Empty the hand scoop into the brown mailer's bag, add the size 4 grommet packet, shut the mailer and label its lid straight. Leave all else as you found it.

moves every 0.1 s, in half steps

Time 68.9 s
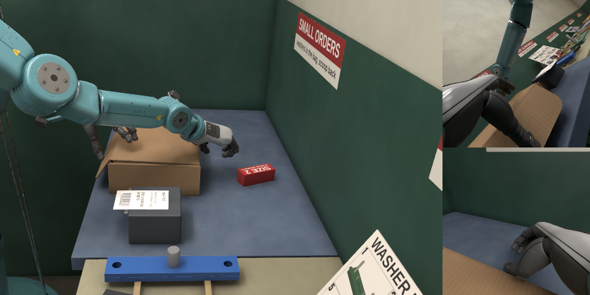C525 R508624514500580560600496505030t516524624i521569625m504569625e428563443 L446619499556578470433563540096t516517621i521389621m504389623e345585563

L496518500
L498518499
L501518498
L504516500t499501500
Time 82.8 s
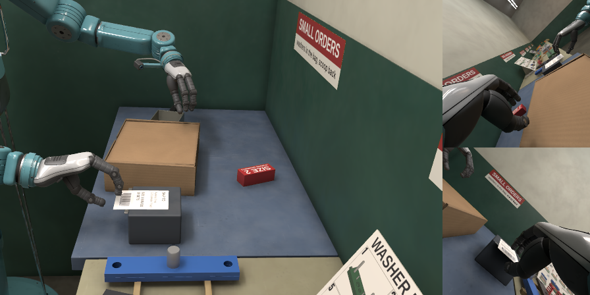C525 R454618444566574508574433509030t515524624i521569625m504570625e376565379 L484603535522589459456546577035t516478624i521428625m504428625e397559577

hold
hold
hold
E488502
E462508
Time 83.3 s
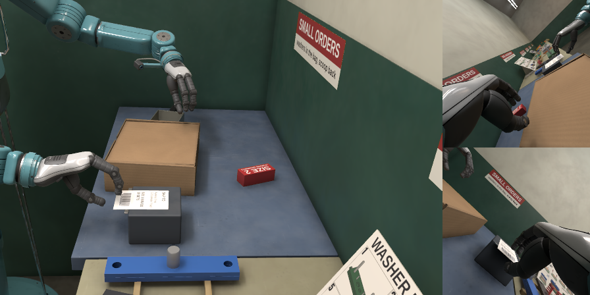C525 R454618444566574508574433509030t515524624i521569625m504570625e376565379 L484603535522589459456546577035t516478624i521428625m504428625e397559577

E429514
E402519
E392521
E401519
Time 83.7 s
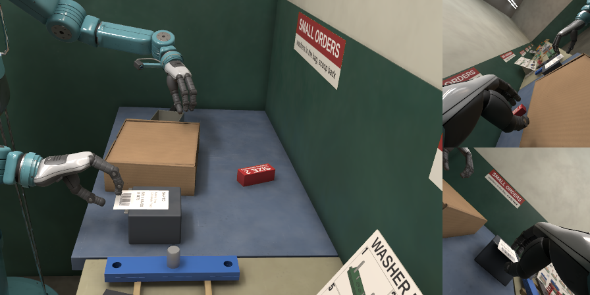C525 R454618444566574508574433509030t515524624i521569625m504570625e376565379 L484603535522589459456546577035t516478624i521428625m504428625e397559577

E428514
hold
hold
hold
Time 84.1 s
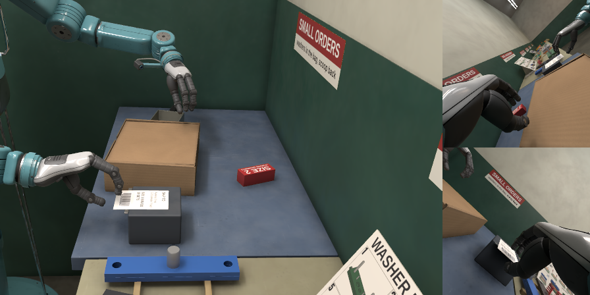C525 R454618444566574508574433509030t515524624i521569625m504570625e376565379 L484603535522589459456546577035t516478624i521428625m504428625e397559577

hold
hold
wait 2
R504502501
R512502500
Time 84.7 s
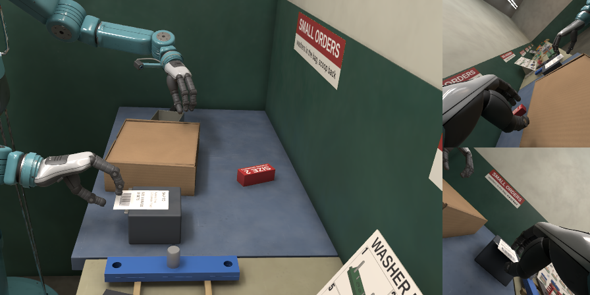C525 R454618444566574508574433509030t515524624i521569625m504569625e376565379 L484603535522589459456546577035t516478624i521428625m504428625e397559577

R522504501
R531504504
R531502504502500500500
R527496503
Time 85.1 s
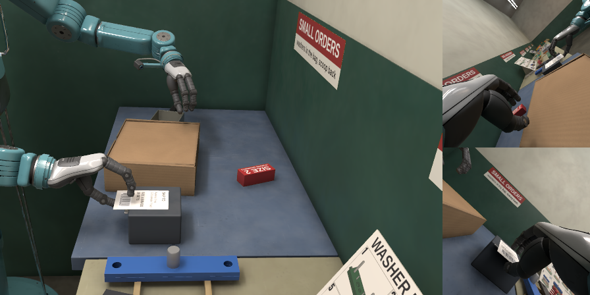C525 R461618445566574509574433509030t515524624i521569625m504569625e378566381 L484603535522589459456546577035t516478624i521428625m504428625e397559577

R516490500
R508486499t500502500i500498500m500498500
R500490500t500504500i500496500m500495500
R498494500
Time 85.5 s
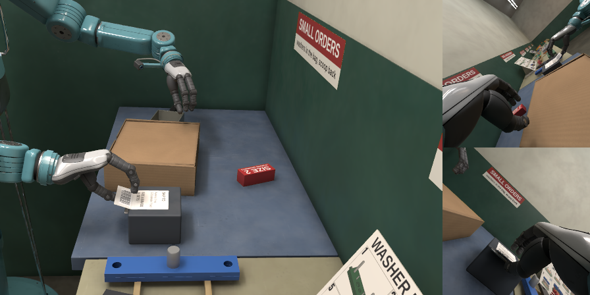C525 R462616445566574509574433509027t515526624i521568625m504568625e379566380 L484603535522589459456546577035t516478624i521428625m504428625e397559577

R496500499t500504500i500496500m500495500
Rt500504500i500496500m500495500
R496502500i500496500m500495500
R496502500t500503500i500496500m500495500
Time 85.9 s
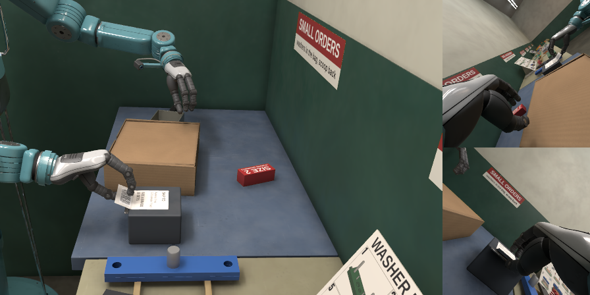C525 R461616444566574509574433509016t515531624i521562625m504561625e379566380 L484603535522589459456546577035t516478624i521428625m504428625e397559577

R496504500t500503500i500496500m500495500
R496504499t500504500i500496500m500495500
R496504499t500504500i500496500m500495500
Rt500504500i500496500m500495500
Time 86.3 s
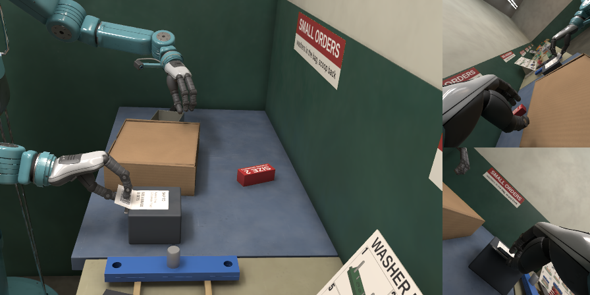C525 R460617444566574509574433509007t516534624i521558625m504555625e378566380 L484603535522589459456546577035t516478624i521428625m504428625e397559577

R500496500t499504500i500496500m500495500
R504486501t499504500i500495500e509494495
R512472500t500504500i500495500
R520460501t500505500
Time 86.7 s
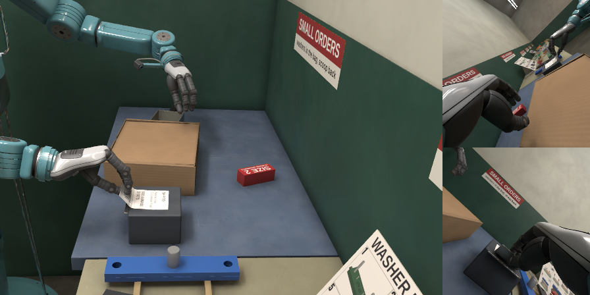C525 R462613444566574509574433509000t515538625i521552626m504552626e380565379 L484603535522589459456546577035t516478624i521428625m504428625e397559577

R527454503t500501500i500499500
R533452504t500504498i499497498m501497498
R535452504t501508497i499495498m501495498
R532452502m500497498
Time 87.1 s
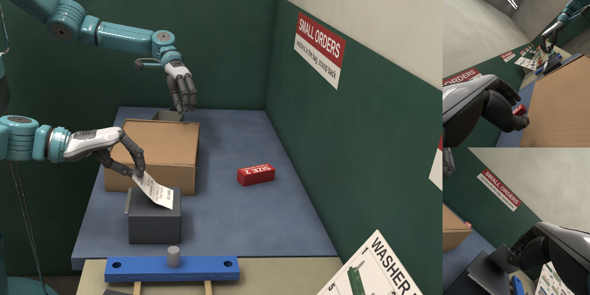C525 R468604445566574509574433509000t515539624i521551625m504550625e384563378 L484603535522589459456546577035t516478624i521428625m504428625e397559577

R529454502m500497499
R527456503
R520466501i500495498
R512478500e516492496
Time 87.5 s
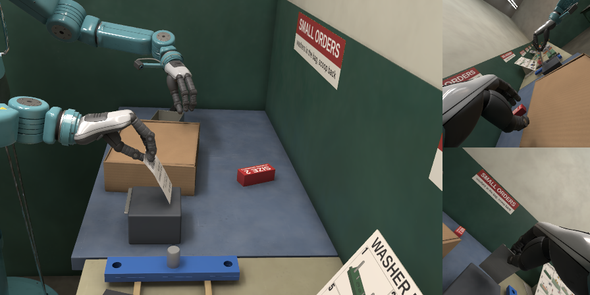C525 R474595446566574509574433509000t515539624i521551625m504550625e388561376 L484603535522589459456546577035t516478624i521428625m504428625e397559577

R506488499e510494497
Re504498500
hold
hold
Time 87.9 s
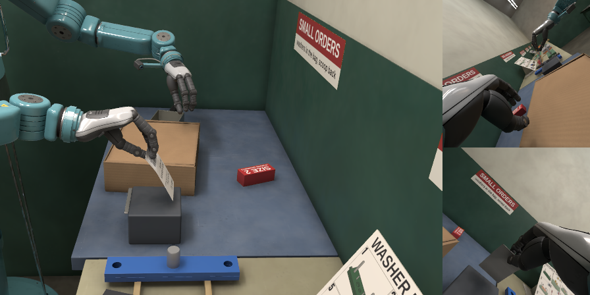C525 R474594445566574509574433509000t515539624i521551625m504550625e389560376 L484603535522589459456546577035t516478624i521428625m504428625e397559577

R498496512500500498500
R496492529500502498500
R494486551500502496500
R495480569499502494500
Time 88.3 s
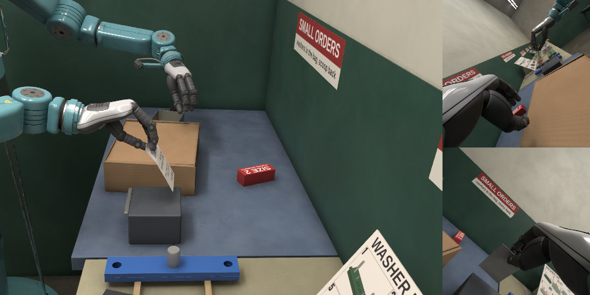C525 R473592453568573508572431508000t515539624i521551625m504550625e389564380 L484603535522589459456546577035t516478624i521428625m504428625e397559577

R492476582499502494500e514550565
R493476586501502494500
R493476586501502494500
R491478586501502494500
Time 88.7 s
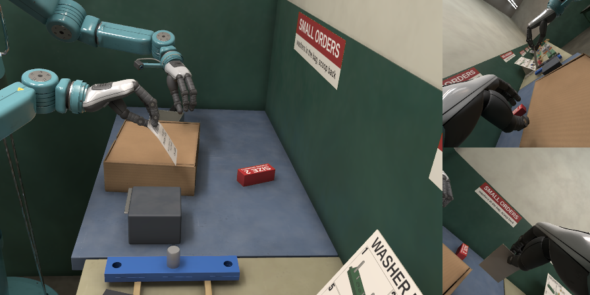C525 R472587469571570507570429507000t515539624i521551625m504550625e392575396 L484603535522589459456546577035t516478624i521428625m504428625e397559577

R491486588501500494500e510536583
R491498588499500494500e510530583
R493510586499502494500e505524584
R491520586501502494500e501520585
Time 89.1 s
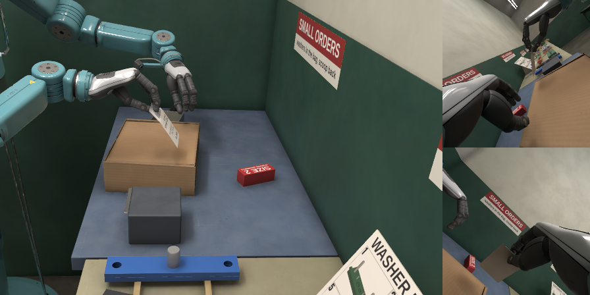C525 R470587489575566505566425506000t515539624i521551625m504550625e393582414 L484603535522589459456546577035t516478624i521428625m504428625e397559577

R491526586501502494500e500514583
R491528586501502494500e502510580
R492528584501502494500
R493528575501500494500 L500498496
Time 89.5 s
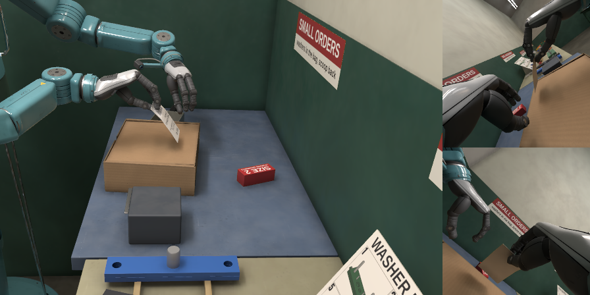C525 R468592507578562504562422504000t515539624i521551625m504550625e393584432 L484603535522589459456546577035t516478624i521428625m504428625e397559577

R493532559 L499498490500500498500
R493536539500500498500 L498498480
R490538519 L497502462500500498500
R486536504 L497504444500500496500
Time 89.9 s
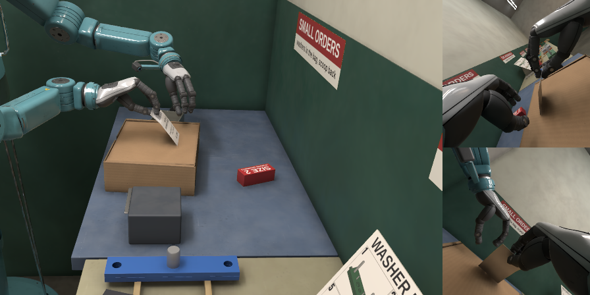C525 R467600515579561504561421504000t515539624i521551625m504550625e393584441 L484603529523588459457547577035t516478624i521428625m504428625e396561576

R480536499 L497512432
R476534499 L497516428
R478534499 L496520436
R482532498 L495520448
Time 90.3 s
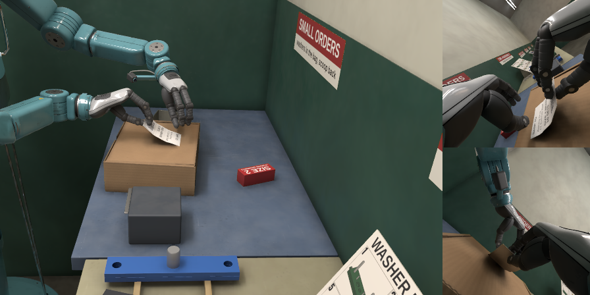C525 R462607514579561504561421504000t515539624i521551625m504550625e390584441 L483607515524588459457548577035t516478624i521428625m504428625e396564570

R486526500 L496516464
R490518501 L497510478
R494508501 L499506490
R498504500
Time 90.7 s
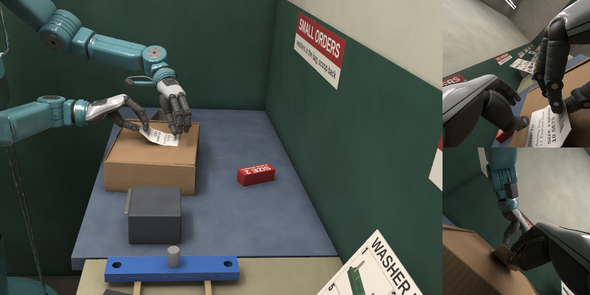C525 R460610514579561504561421504000t515539624i521551625m504550625e389585442 L483609511524588459457548577035t516478624i521428625m504428625e396565566

hold
hold
hold
L502504500
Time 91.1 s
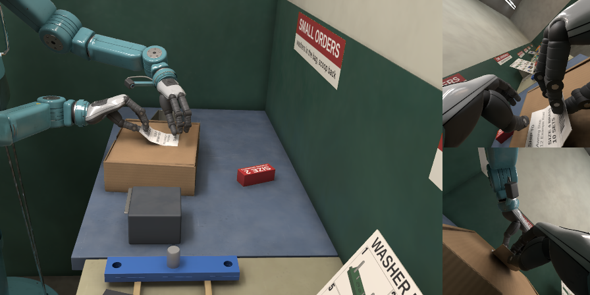C525 R460610514579561504561421504000t515539624i521551625m504550625e389585442 L483609511524588459457548577035t516478624i521428625m504428625e396565566

L504506498
L505510495
L505512495
L504512498
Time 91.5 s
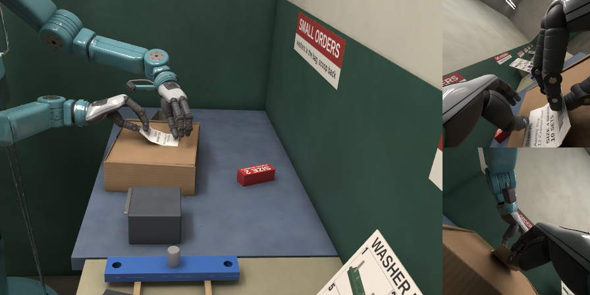C525 R460610514579561504561421504000t515539624i521551625m504550625e389585442 L484611510524588459457548577035t516478624i521428625m504428625e397565564

L502512500
L502508500
L500506500
hold
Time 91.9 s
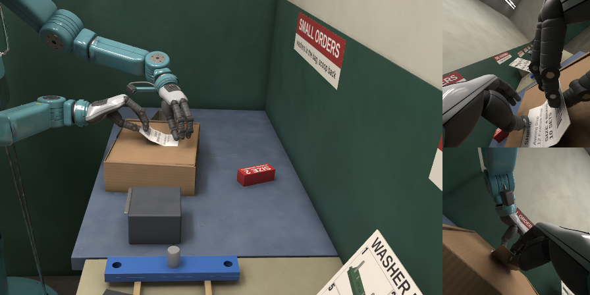C525 R460610514579561504561421504000t515539624i521551625m504550625e389585442 L484612510524588459457548577035t516478624i521428625m504428625e398564563

hold
L500504500t499502501
hold
hold
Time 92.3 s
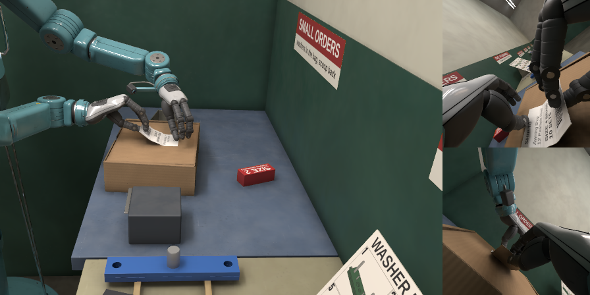C525 R460610514579561504561421504000t515539624i521551625m504550625e389585442 L484612510524588459457548577034t516477624i521428625m504428625e398564563

Rt500504499i500498499m500498499 Lt499503501
Rt500501500i500500501m500499500
Rt500499500i500501500m500501500 Lt498503500
Rt500498500i500502500m500502500
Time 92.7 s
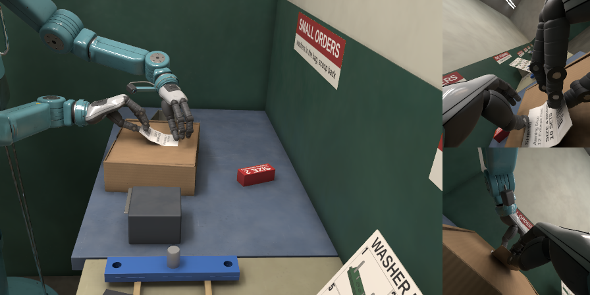C525 R460610514579561504561421504000t515538625i521551626m504551626e389585442 L484612510524588459457548577034t516478624i521428625m504428625e398564563

Rt500497500i500502499m500503500 Lt498504500
Rt500497500i500505500m500504500
Rt500492499i500514500m500511500
Rt500491499m500510500
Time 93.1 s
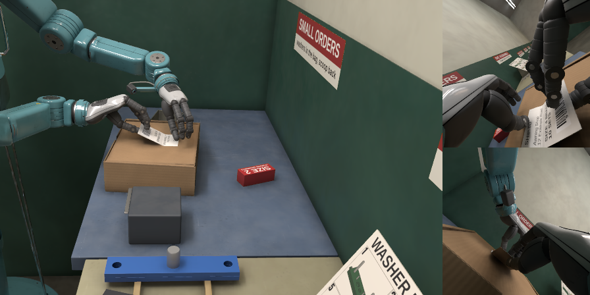C525 R460610514579561504561421504010t516532624i521556626m504558625e389585442 L484612510524588459457548577035t516478624i521428625m504428625e398564563

Rt500491499i500512500
Ri500505500
Rt499496500i500501500 Lt498504500
Rt499498500
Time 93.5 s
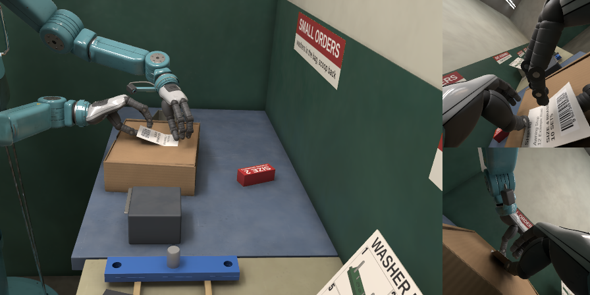C525 R461610514579561504561421504023t516525624i521563626m504563626e389585442 L484612510524588459457548577035t516478624i521428625m504428625e398564563

Rt499499500
Rt499501500 L498506500500498502500t497505501
Rt499502500
L498508502500500500500
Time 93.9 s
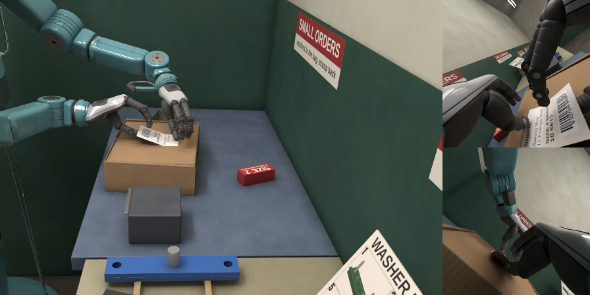C525 R460610514579561504561421504022t515526624i521563626m504563626e389585442 L484612509524588459456547577035t515478624i521428625m504428625e398564563

R498500500t499502501
R496500500
R490500499t499502500 Lt498506501
R480502501
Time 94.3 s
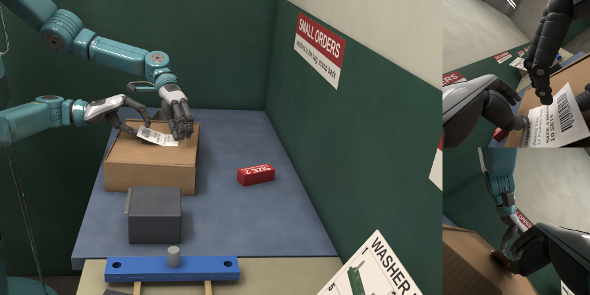C525 R459610514579561505561421504020t514528625i521563626m504563626e388585441 L484612510524588459456547577035t515478624i521428625m504428625e398564563

R466504500t500502500 L498510500
R456504500t501502500
R443508499 Lt498507500
R437512498
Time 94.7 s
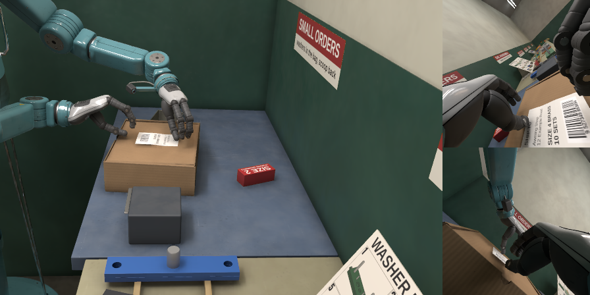C525 R448612514579561505561421504018t515530625i521563626m504563626e383586440 L484612510524588459457547577035t515478624i521428625m504428625e398564563

R431514499
R429514499
R439520498e474500501 Lt498507501
R458530499e485500506
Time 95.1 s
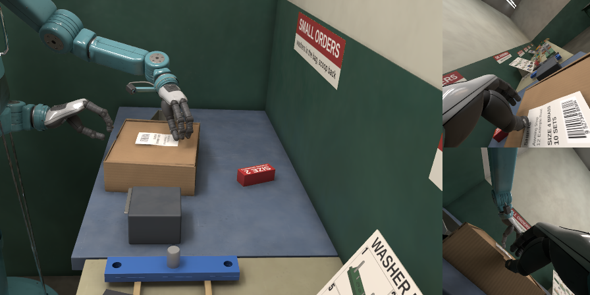C525 R435615514579561505561421504018t515530624i521563626m504563626e376586440 L484612509524588459457547577035t515478624i521428625m504428625e398564563

R480538501e500498512
R500542500e518498516 Lt499507501
R516536500e528498515 L494510501
R518524500e525498509 L488510501t499508501
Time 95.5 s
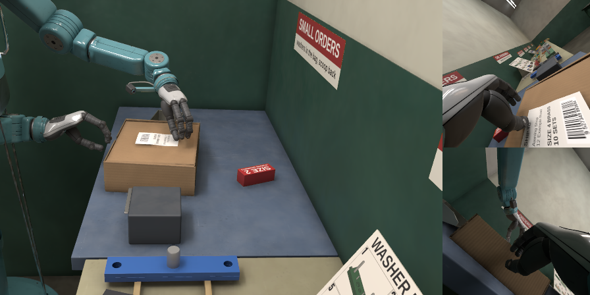C525 R435623514579561504561421504018t515530624i521563626m504563626e378586443 L484612509524588459457547577035t513478624i521428625m504428625e397565563

R514510500e519498506 L476510501e479514523
Re514498502 L466508500t501509501
R502502500 L460508501t503509501
L458508501t503509501
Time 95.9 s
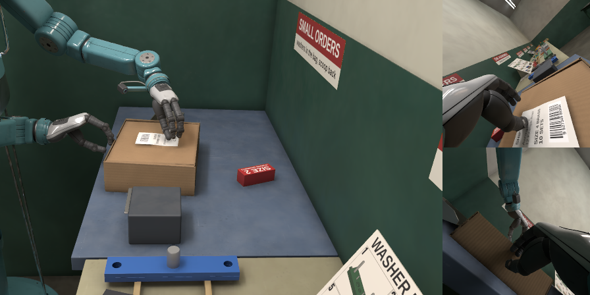C525 R436624514579561504561421504018t515530624i521563626m504563626e381585443 L478612510524588459457547577035t512478624i521428625m504428625e392567568

L458508499t504509501
L458508499
L456510500t505509501
L456512500
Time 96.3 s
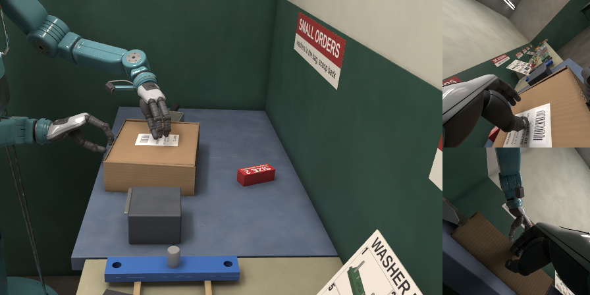C525 R436624514579561504561421504018t515530624i521563626m504563626e381585443 L469612509524588459457547577036t514479624i521428625m504428625e385571573

L458510499t505508501
L460508499
L466508500
L474508499
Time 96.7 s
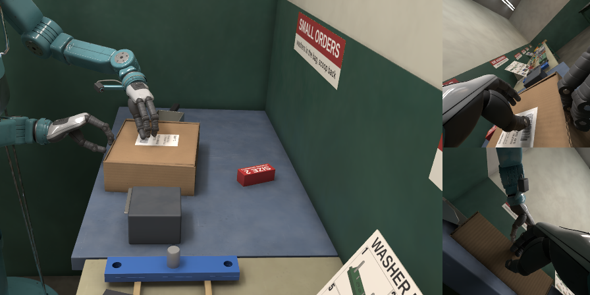C525 R436624514579561504561421504018t515530624i521563626m504563626e381585443 L463612509524588459457547577037t516480625i521428625m504428625e379573577

L482508500
hold
hold
hold
R492494497t500495500i500505500m500505500 L496500500t502513500i500494500m500494500
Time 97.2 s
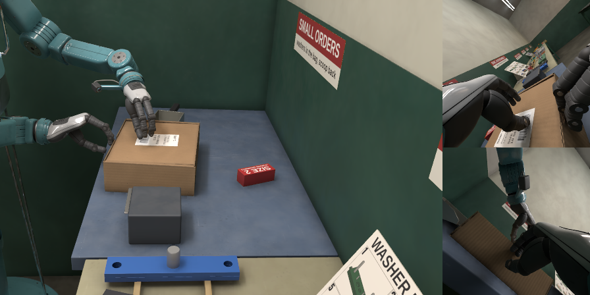C525 R436624514579561504561421504018t515530624i521563626m504563626e381585443 L461612510524588459457547577037t516480625i521428625m504428625e377573578

R485486490t500490500i500511500m500511500 L495492505t502515499i500493500m500493500
R480474482t500487500i500513500m500513500 L492474515t501515499
R479464474 L491460527t499509499
R484452472t500495500 L493448541t498497500
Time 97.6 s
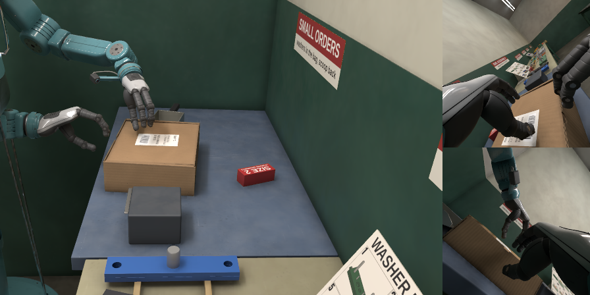C525 R432617510579562505561421504044t515518625i521576626m504576626e380586437 L459606514524588459456547577059t517495624i521421625m504421625e376572582

R494446470 L492444551t498492500
R500446472e509500459 L493444553498500502500
R502450471e512500464 L492450551t499495500
R501460478 L495462539
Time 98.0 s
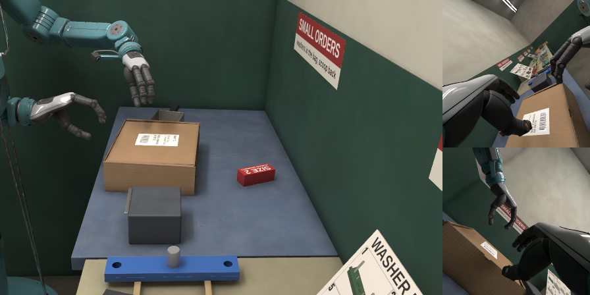C525 R432606504579562505561421504045t515517625i521577626m504577626e381586428 L458595525523588459456547576051t516487624i521421625m504421625e373567591

R500474486 L497474527
R501488494 L498488512
hold
L500500502
hold
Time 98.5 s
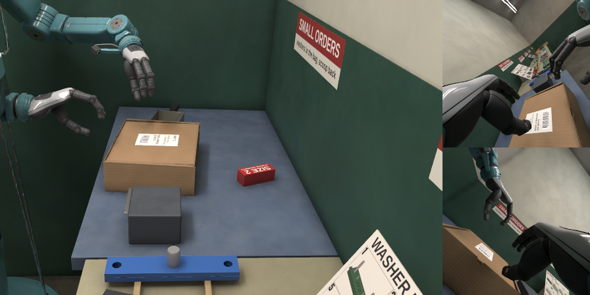C525 R432604502579561504561421504045t515517625i521577626m504577626e381586426 L458593527523588459456547576050t515486624i521421625m504421625e373566594

L500500500
hold
hold
hold
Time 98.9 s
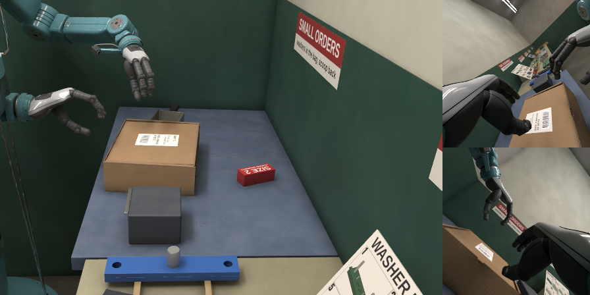C525 R432604502579561504561421504045t515517625i521577626m504577626e381586426 L457593527523588459456547576050t515486624i521421625m504421625e373566594

hold
hold
hold
hold
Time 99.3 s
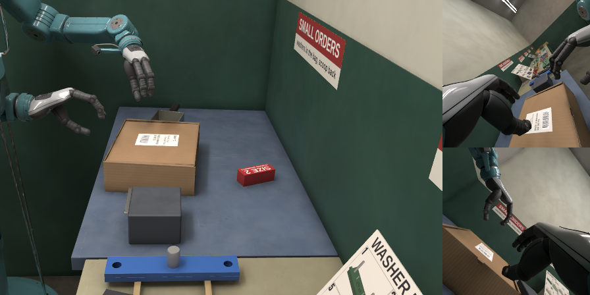C525 R432604502579561504561421504045t515517625i521577626m504577626e381586426 L457593527523588459456547576050t515486624i521421625m504421625e373566594

done
